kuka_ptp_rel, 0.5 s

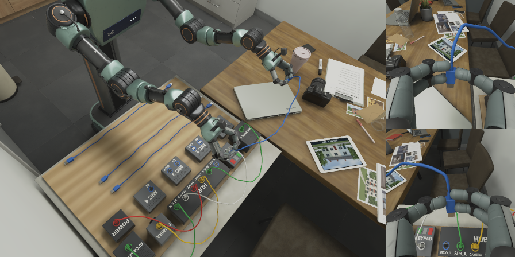R joints 59 -2 58 -3 -53 92, 869 -216 264, 90 0 -44, 0 -100 0, 7, tips 0 -14 129, 12 8 130, -12 13 129. L joints 59 -3 58 -3 -53 92, 869 215 265, 90 0 -44, 0 -100 0, 7, tips 0 14 129, 12 -8 130, -12 -12 130. Torso joints 591. Base. Camera 935 -638 1006, -27 47 -84, 80 60 8

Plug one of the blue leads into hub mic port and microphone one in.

R: PTP_REL {A1 0.14, A2 -0.01, A3 0.42, A4 0.01, A5 -0.53, A6 -0.02}
R: GRIP(0.0)
L: PTP_REL {A1 0.15, A2 -0.02, A3 0.43, A4 0.00, A5 -0.54, A6 -0.02}
L: GRIP(0.0)
SET_torso({t1 -29.0})
